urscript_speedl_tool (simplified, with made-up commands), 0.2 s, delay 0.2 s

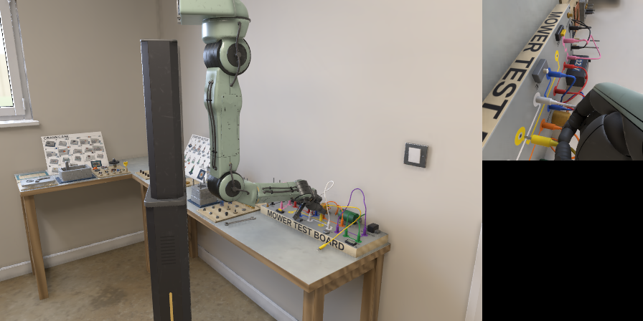R 362 576 1436, 77 59 23, -28 0 96, 0, tips 23 47 129, 25 63 131, 8 54 76, -14 52 68. Base. Camera 671, 0 23 97, 100 0 0

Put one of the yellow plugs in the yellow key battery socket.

speedl(in_tool([0.015, 0.000, 0.011, 0.00, 0.00, 0.00]), a=5)
rq_move(255)
set_thumb([0.002, 0.005, -0.001])
set_index([0.000, 0.000, 0.000])
set_middle([0.000, 0.000, 0.000])
set_ring([0.000, 0.000, 0.000])
set_base([0.000, 0.000, 0.00])
